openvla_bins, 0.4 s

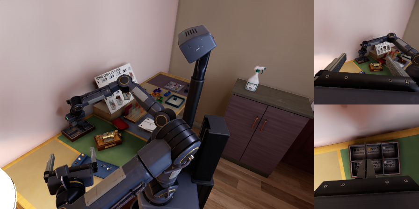R -568 132 1238, -39 63 68, 59 -40 70, 2. L -275 165 592, -34 -48 81, 94 -10 34, 110. Base. Camera 1779, 10 -83 -54

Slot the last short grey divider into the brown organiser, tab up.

125 139 136 128 128 128 0 128 128 128 128 128 128 255 128 128 128
